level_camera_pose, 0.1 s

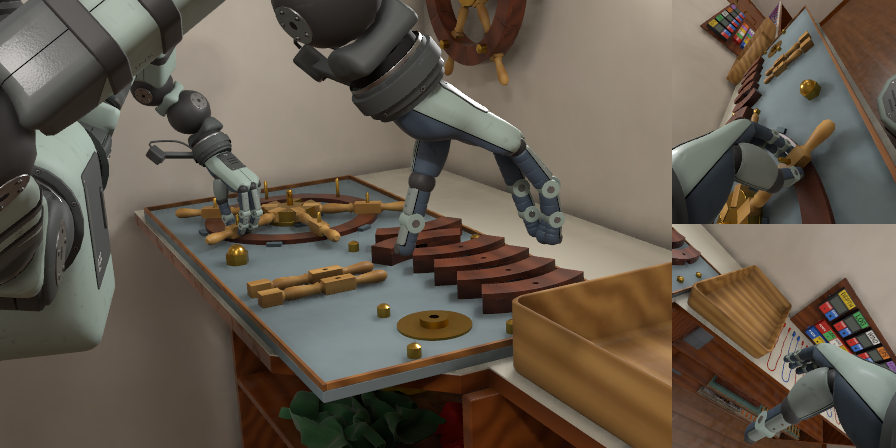R 85 198 658, 0 100 1, 98 0 20, 81, tips 13 -10 103, 18 89 104, 3 90 105, -11 90 102. L -181 403 1462, 0 100 -1, -80 0 60, 13, tips 13 -26 105, 20 -51 106, 5 -51 106, -8 -36 47. Base. Camera 438, -2 27 96, 100 7 0
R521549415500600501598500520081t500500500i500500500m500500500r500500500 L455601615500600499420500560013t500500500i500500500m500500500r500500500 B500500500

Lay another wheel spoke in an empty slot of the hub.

L455601615500600499420500560000t500497499i500502499m500501499
